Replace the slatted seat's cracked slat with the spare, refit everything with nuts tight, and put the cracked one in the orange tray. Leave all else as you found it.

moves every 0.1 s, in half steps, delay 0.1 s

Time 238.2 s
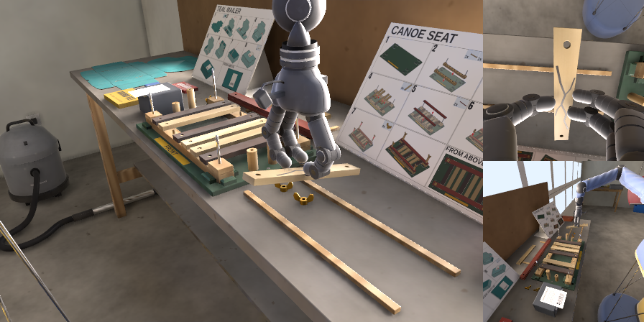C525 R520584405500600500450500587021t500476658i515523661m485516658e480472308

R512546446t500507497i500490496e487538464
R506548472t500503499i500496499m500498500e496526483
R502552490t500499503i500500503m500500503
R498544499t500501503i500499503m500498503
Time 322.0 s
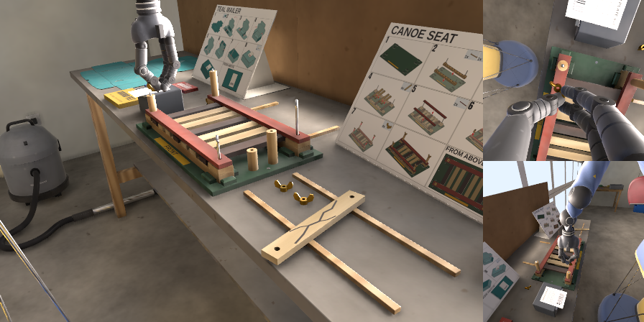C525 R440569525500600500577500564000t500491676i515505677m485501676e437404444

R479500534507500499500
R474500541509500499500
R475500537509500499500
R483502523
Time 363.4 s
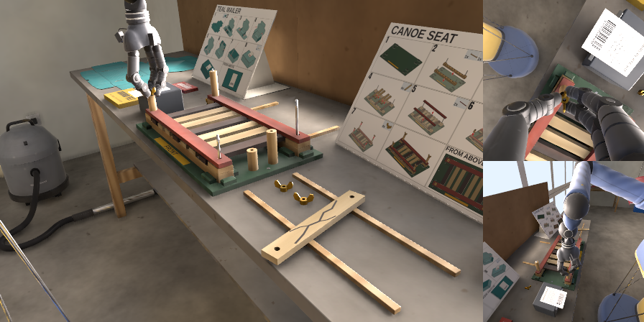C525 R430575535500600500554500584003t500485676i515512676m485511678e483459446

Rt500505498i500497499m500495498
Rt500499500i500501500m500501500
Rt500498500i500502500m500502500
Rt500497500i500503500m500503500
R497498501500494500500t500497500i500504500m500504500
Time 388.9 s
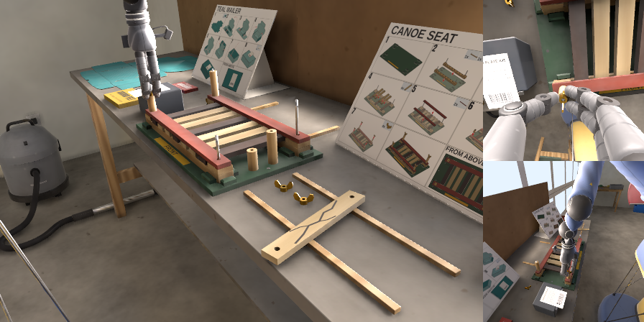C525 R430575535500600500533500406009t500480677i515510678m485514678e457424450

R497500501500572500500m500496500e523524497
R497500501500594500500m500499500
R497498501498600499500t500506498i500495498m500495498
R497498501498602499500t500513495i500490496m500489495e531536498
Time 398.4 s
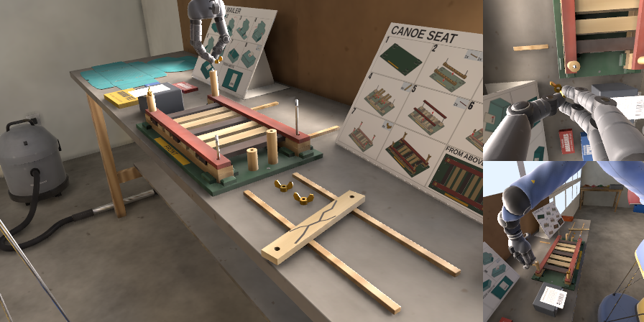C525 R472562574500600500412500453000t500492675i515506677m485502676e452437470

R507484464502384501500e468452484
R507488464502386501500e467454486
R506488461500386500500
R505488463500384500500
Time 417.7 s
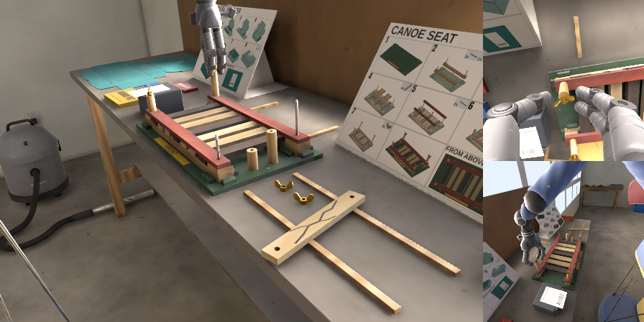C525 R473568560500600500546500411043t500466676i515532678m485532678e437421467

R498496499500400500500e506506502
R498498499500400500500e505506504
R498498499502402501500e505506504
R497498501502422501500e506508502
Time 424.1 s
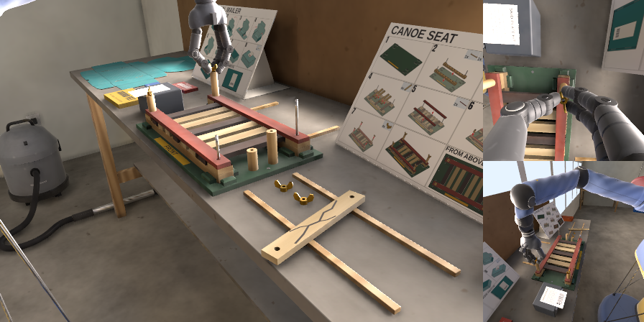C525 R473568560500600500587500549002t500484675i515505676m485513678e483471453

Rt500501500i500499500m500499500e493490506
Rt500499500i500501500m500501500
Rt500498500i500503500m500503500e491484507
Rt500497499i500504499m500503499
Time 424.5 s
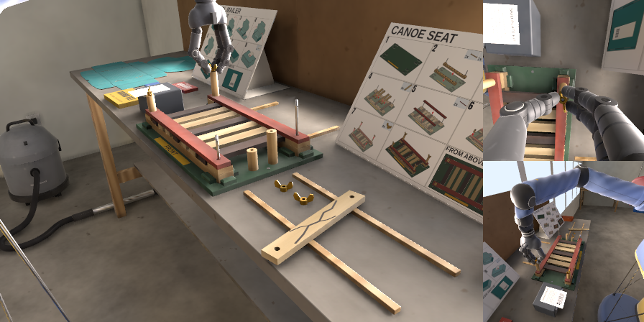C525 R473567560500600500587500549006t500481676i515506676m485514679e483469453

Rt500493500i500512501m500508500e494490504
R497500501500482500500t500483500i500522502m500516500e487474505
R497498501500448500500t500487500i500520502e475452507
R496496500500418500500t500493500i500514501m500510500
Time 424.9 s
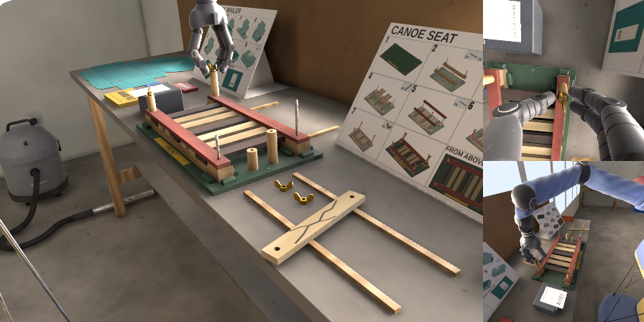C525 R473568560500600500583500556031t500470676i515522677m485525678e481465454

R496496500500402500500e481466505
R498496499501398503500i500503500
R498498499501396503500e480466507
R498498499500398500500
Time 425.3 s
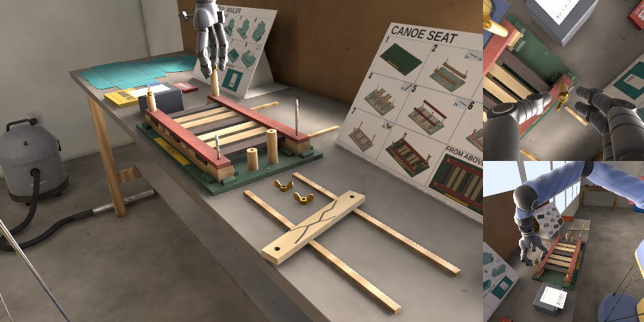C525 R473568560499600500517500599043t500466676i515532678m485532678e475454454

R497496501500406500500
R495498502500410500500e489488506
R497498501502406501500
R497498501502402501500
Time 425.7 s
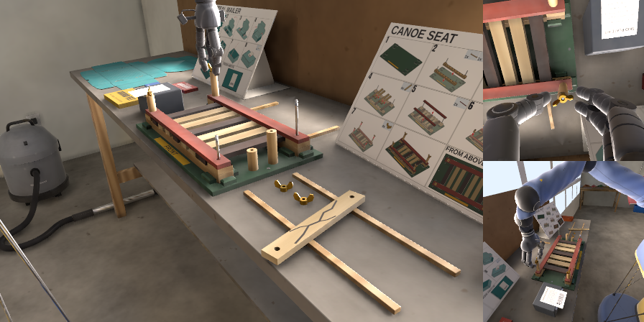C525 R473568560500600500452500587043t500466676i515532678m485532678e472449455

R498496499500398500500e471466511
R496496500500396500500
R497496501500396500500e466464514
R498498499500398500500
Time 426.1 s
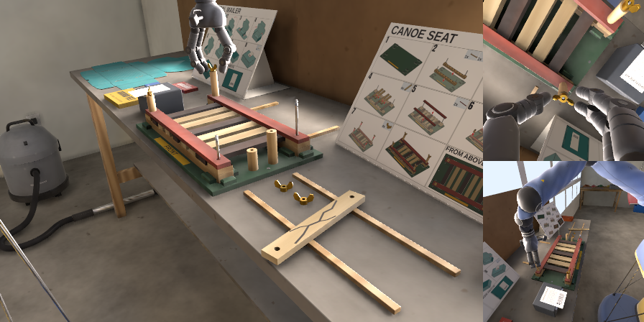C525 R473567560500600499405500531043t500466676i515532678m485532678e466441457

R498498499500430500500
R497498501502470501500
hold
R498498499500500500500
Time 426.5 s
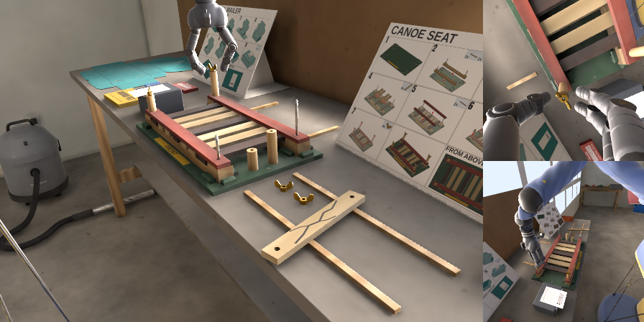C525 R473567560500600500400500500043t500466676i515532678m485532678e463437457

hold
R496498500500498500500t500502500i500498500m500497500
R497498501500466500500t500504500i500495500m500494500e483490510
R497498501500422500500t500504500
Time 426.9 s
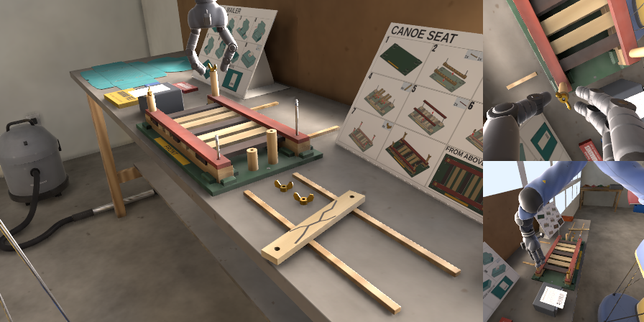C525 R473568560500600500400500497041t500467676i515531678m485531678e463437457

R497496501500396500500t500504500i500495500m500494500
R497496501502394501500t500504500i500495500m500494500e460470518
R498498499502424501500t500504500m500494500
R498496499500468500500t500504500i500495500m500494499
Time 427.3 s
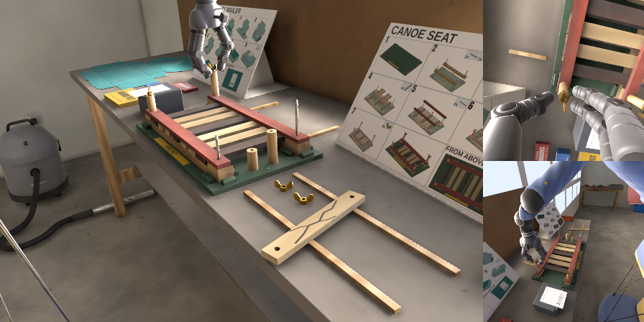C525 R473567560500600500428500431028t500473676i515524678m485523678e454429460

R498498499500494500500t500504500i500496500m500494499
R497498501t500504500i500495500m500495500
Rt500504500i500495500m500496500
Rt500504500i500495500m500496500
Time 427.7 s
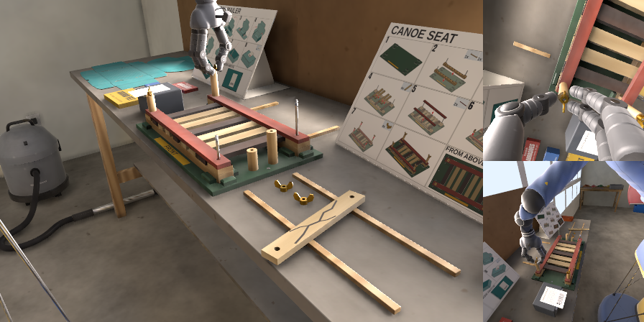C525 R473568560500600500430500428017t500478676i515519678m485516678e453429460

Rt500504500i500495500m500495500
Rt500504500i500495500
Rt500504500i500495500m500496500
Rt500501500i500495500m500495500
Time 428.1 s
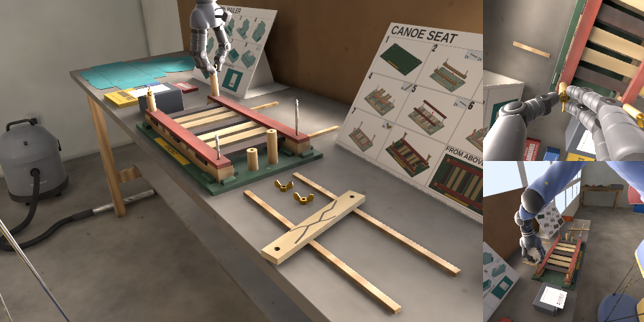C525 R473567560500600500430500429008t500482676i515513678m485512678e453429460

Ri500499500m500499500
R497498501500502500500t500508497i500495497m500494497
R497498501500534500500t500516493i500490495m500489494e535534494
R497498501500574500500t500519492i500487494m500486493
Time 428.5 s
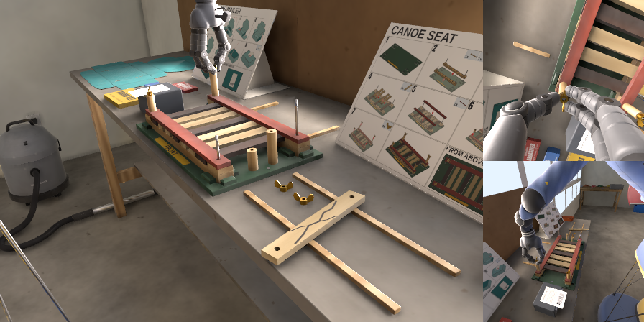C525 R473567560500600500424500435004t500484676i515511677m485511678e456431459

R500500500498598499500t500517492m500485493
R498498499499604497500m500484493
R496498500499604497500
R497498501498604499500e537546496
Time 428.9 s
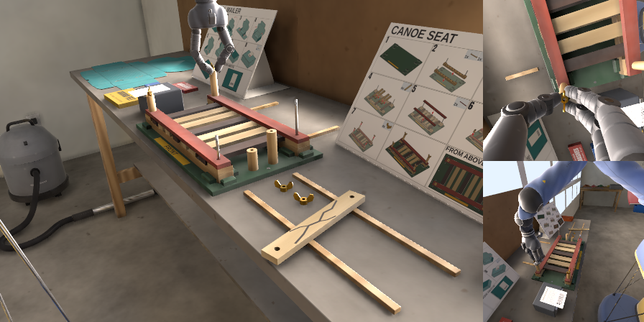C525 R473567560500600500400500502003t500485675i515510677m485511678e466440456

R497498501500604500500
R497498501498606499500e529544499
R497498501498598499500
R497498503498592499500e516532503
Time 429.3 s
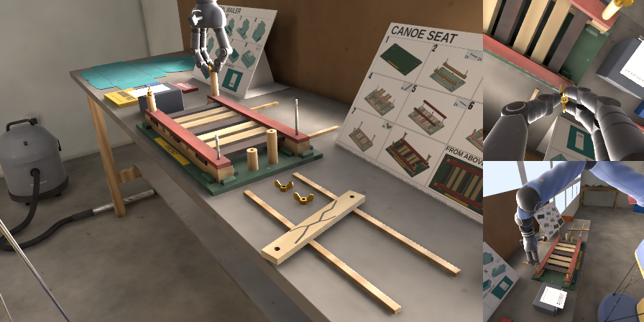C525 R473568560500600499428500569003t500485675i515510677m485511678e472449455

R497496501501590498500e513522501
R497498503499596497500
R497498501498602499500e519538502
R497498503500604500500
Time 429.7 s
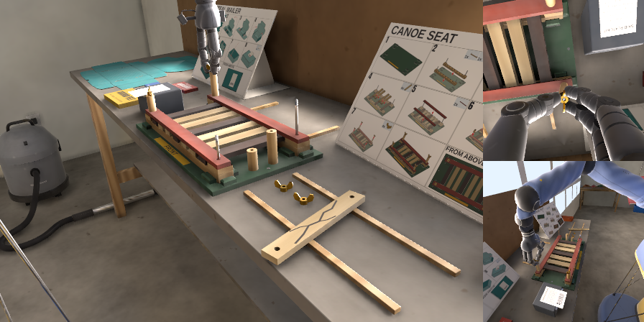C525 R473568560500600499488501599003t500484676i515510677m485511678e475454454

R497498501501606498500
R497498501499606497500i500490496e516538503
R497498501498606499500
R497498503498604499500e511534505
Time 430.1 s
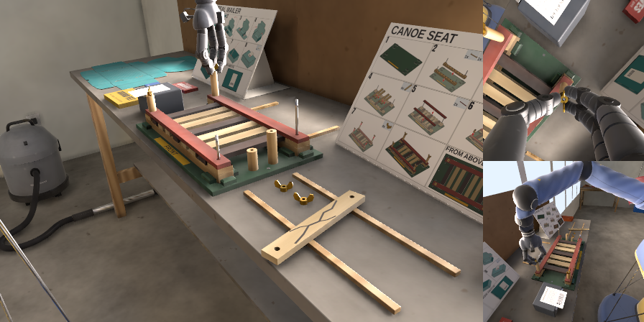C525 R473568560500600500559501581003t500484676i515510677m485511678e479461454

R497498501500586500500
R497498501501546498500
hold
hold
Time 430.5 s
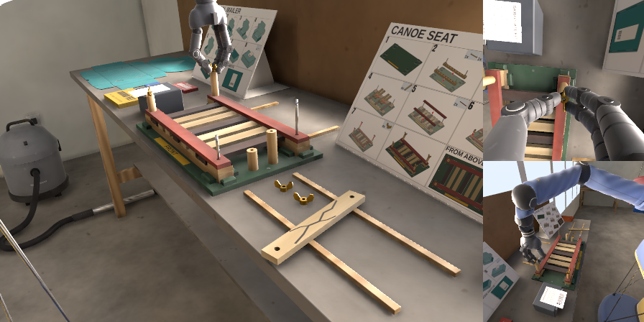C525 R473568560500600500586500551003t500484676i515510677m485511678e481465453

Rt500514494i500492497m500487494e493492506
Rt500505498i500497499m500495498
Rt500499500i500501500m500501500e491486507
Rt500498500i500502500m500502500e489482506
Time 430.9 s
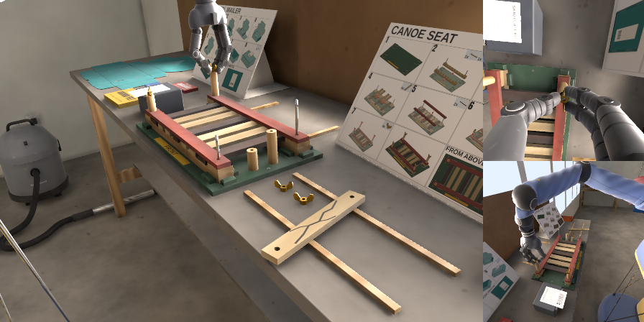C525 R473568560500600500586500552005t500483676i515510677m485511678e480463453

Rt500498500i500504500m500504500
R497498501500494500500t500497500i500505500m500504500
R497498501500460500500t500489500i500514501m500514500
R498498499500422500500t500481500i500518501m500517500e486478507
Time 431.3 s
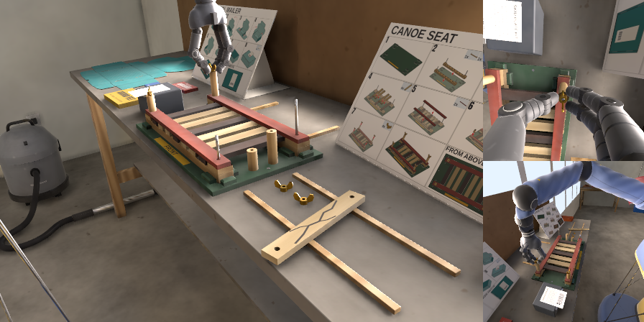C525 R473568560500600500579500561017t500477676i515517677m485518678e479460454

R496496500500400500500t500488500i500515501
R497494501500398500500t500496500m500508500e480468507
R498498499499396502500
R498498499499394502500e477468508
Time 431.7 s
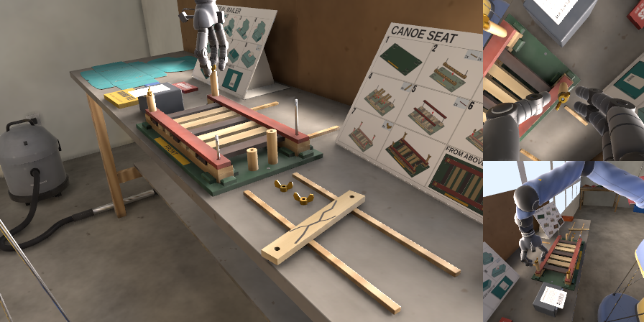C525 R473567560500600499519501598043t500466676i515531678m485531678e475453455

R496500500502398501500i500501500
R497496501502408501500
R498498499500410500500
R497496501500402500500
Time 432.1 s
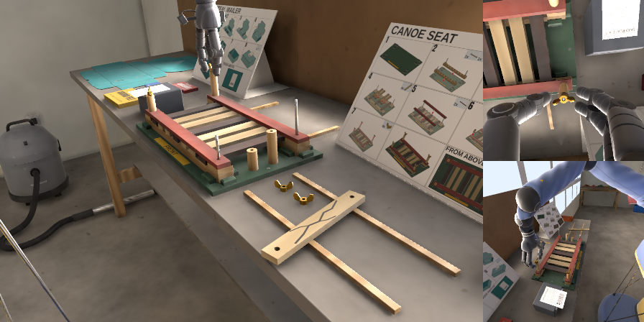C525 R473568560500600500451500587043t500466676i515532678m485532678e470446455

R497498501500396500500
R497496501502394501500e469468511
R496498498502392501500
R498496499502392501500e461464514
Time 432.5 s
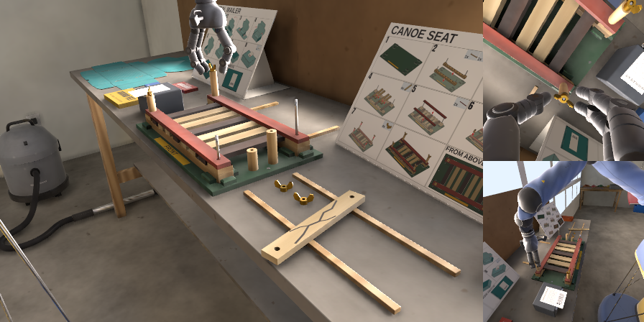C525 R473568560500600500404500529043t500466676i515532678m485532678e464439457

R498498499500392500500
R497498501500392500500
R497498501500394500500e460472518
R497498501502392501500
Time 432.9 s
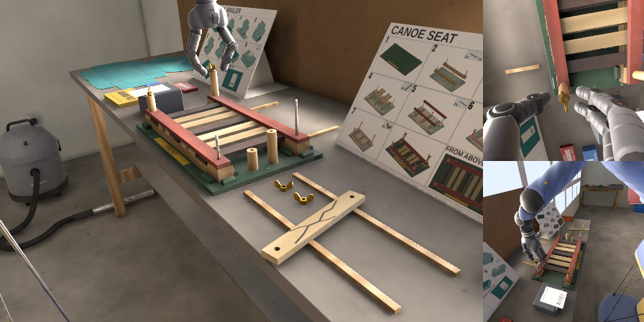C525 R473568560500600499412500453043t500466676i515532678m485532678e455431460

R497496501502392501500e456472520
R498496499502394501500
R496496498500392500500
R498498499500392500500e452482525
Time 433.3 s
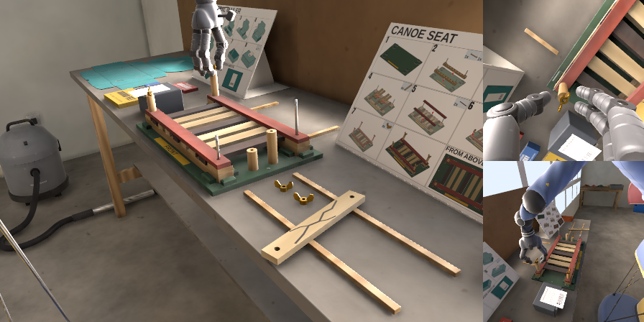C525 R473568560500600500461500408043t500466676i515532678m485532678e448425462

R497498501501392503500
R497496501501398503500e468492519
R498498499502402501500e489500510
R498498499502402501500e500504504
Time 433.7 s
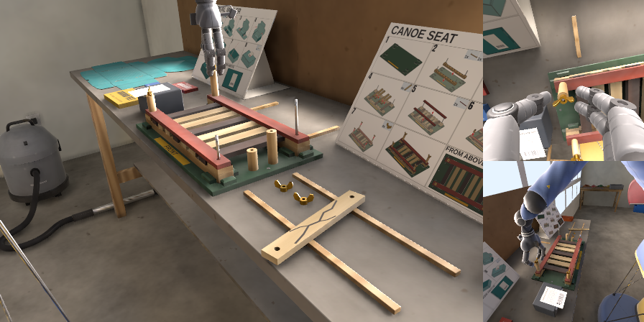C525 R473568560500600499536499407043t500466676i515532678m485532678e438421466

R498498499502404501500e506506502
R498498499500404500500e505508504
R497498501500404500500e505508504
R497496501500430500500
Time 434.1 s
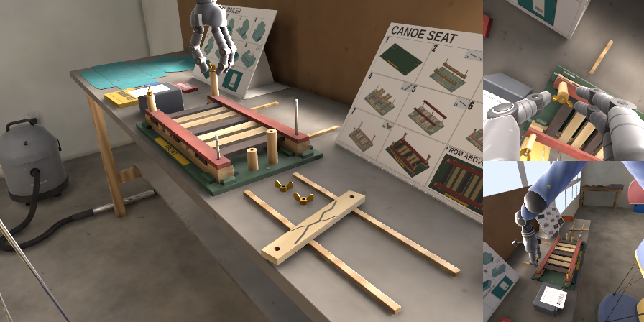C525 R473568560500600499587500451043t500466676i515532678m485532678e437421466

R498496499500466500500e506506502
hold
hold
R497498501500460500500t500501500i500498500m500499500e502508505
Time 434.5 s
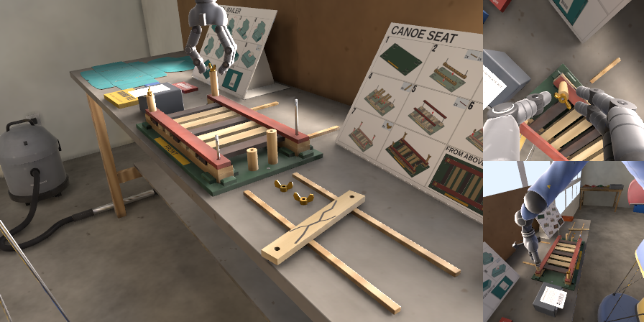C525 R473568560500600499596500473043t500466676i515532678m485532678e438421466

R497498501502420501500t500505500i500495500m500496500e502506505
R497498501502400501500e505506504
R498498499500400500500t500504500i500495500m500496500e505508504
R498498499500426500500t500504500i500495500m500496500
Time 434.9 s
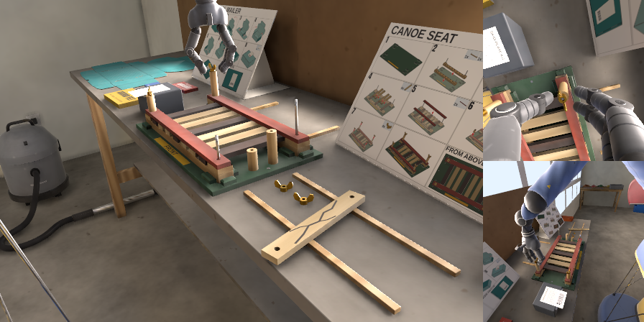C525 R473568560500600500593500536034t500471676i515527678m485528678e438421466

R497498501500464500500t500504500i500495500m500496500e505508504
R497496501500490500500t500504500i500495500m500496500
Rt500504500i500495500m500496500
Rt500504500i500495500m500496500
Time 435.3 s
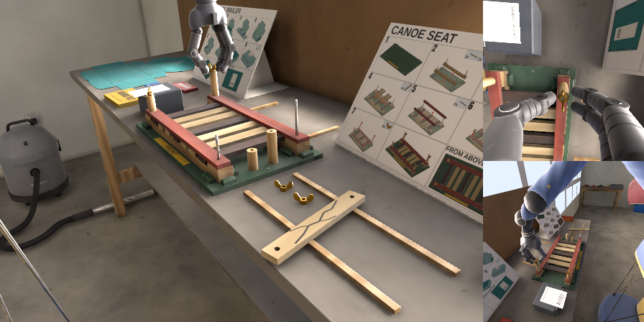C525 R473568560500600500586500551025t500475676i515522678m485524678e438421466

Rt500504500i500495500m500496500
Rt500504500i500495500m500496500
Rt500504500i500495500m500496500
Rt500504500i500495500m500496500
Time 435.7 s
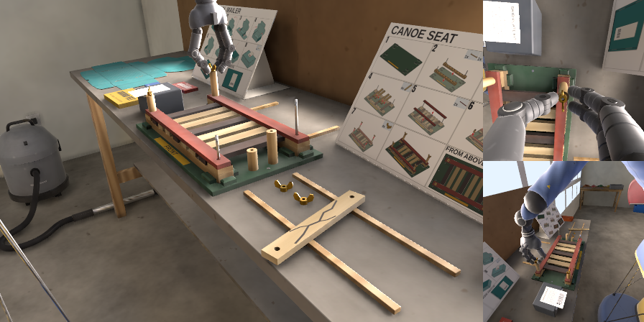C525 R473568560500600500586500550014t500480676i515515678m485519678e438421466

Rt500499500i500495500m500496500
Ri500495500m500496500
Ri500495500m500496500
R498498499500528500500i500495500m500496500
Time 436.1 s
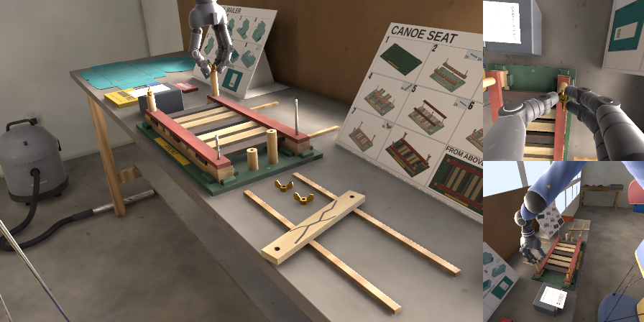C525 R473568560500600500586500550010t500479677i515510678m485514678e438421466

R496498498500570500500i500499500m500496500
R498498499498598499500m500495500
R498500499498606499500t500505498i500496498m500496498
R496500500499606497500t500512496i500490496m500491496
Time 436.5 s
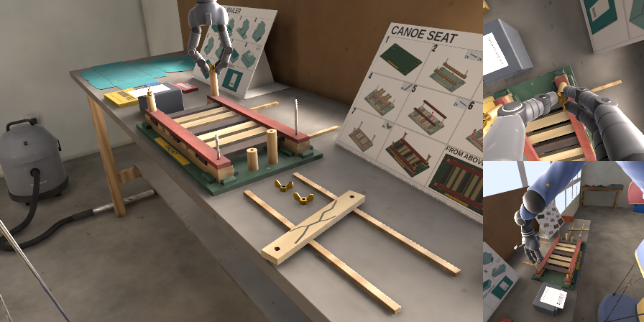C525 R473568560500600500600500492009t500479676i515508678m485513679e446425463

R496498500499608497500t500518493i500485494m500486493
R495498502499608497500t500518493i500487494m500484493e564552484
R497498501498608499500m500483492
R497498501500608500500m500482492
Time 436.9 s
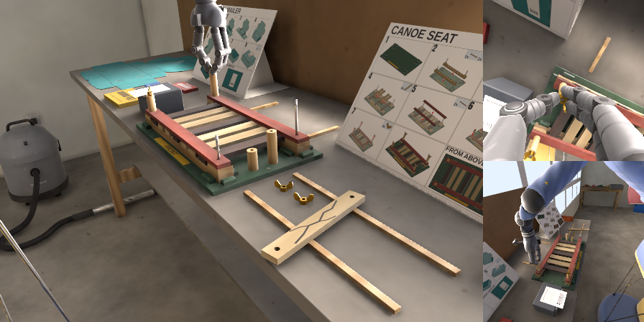C525 R473568560500600500573500431002t500483675i515504677m485513678e455431459

R497498501498608499500i500490496
R496498500498608499500
R495498502498608499500
R497498503498608499500
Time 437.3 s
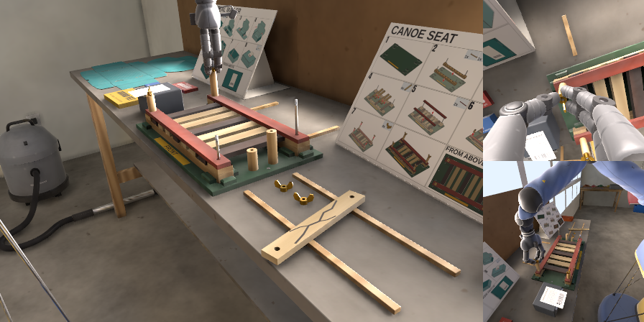C525 R473568560500600500493500400002t500483676i515503677m485513678e468442455

R497498503498606499500
R497498503498602499500
R497498503500592500500e514526504
R498498504500590500500
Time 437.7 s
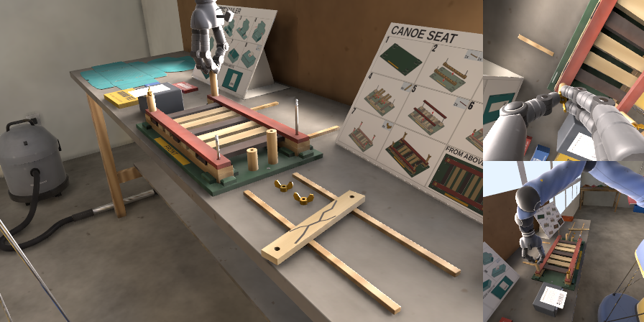C525 R473568560500600500434500425003t500483676i515504677m485513678e472449455

R497498503498596499500
R498498504498604499500e518540503
R498498504501606498500
R497498503501608498500
